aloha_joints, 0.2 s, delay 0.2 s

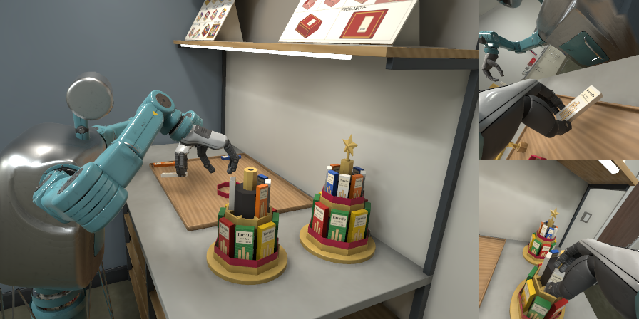R joints 149 65 -90 126 81 -89 90, 504 -253 260, 30 23 -92, 89 -41 19, 33, tips 15 22 125, 22 70 125, 4 71 125. L joints 102 61 -75 107 133 -79 -68, 444 189 83, 0 -18 -98, 39 91 -17, 22, tips 15 -27 125, 21 -63 126, 4 -65 125. Torso joints 160. Base. Camera 337 -1081 568, 24 92 -32, 97 -24 3
[1.778, 1.059, -1.313, 1.865, 2.322, -1.377, -1.186, 0.23, 0.015, -0.027, 0.125, 0.021, -0.063, 0.126, 0.004, -0.065, 0.125, 2.593, 1.128, -1.579, 2.208, 1.408, -1.552, 1.579, 0.35, 0.015, 0.022, 0.125, 0.022, 0.070, 0.125, 0.004, 0.071, 0.125, 0.160, 0.000, 0.000, 0.000]

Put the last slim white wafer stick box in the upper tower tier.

[1.758, 1.107, -1.300, 1.942, 2.291, -1.143, -0.936, 0.08, 0.016, -0.040, 0.121, 0.021, -0.055, 0.123, 0.004, -0.062, 0.124, 2.587, 0.998, -1.574, 2.144, 1.484, -1.643, 1.810, 0.35, 0.015, 0.022, 0.125, 0.022, 0.071, 0.125, 0.004, 0.071, 0.125, 0.160, 0.000, 0.000, 0.000]
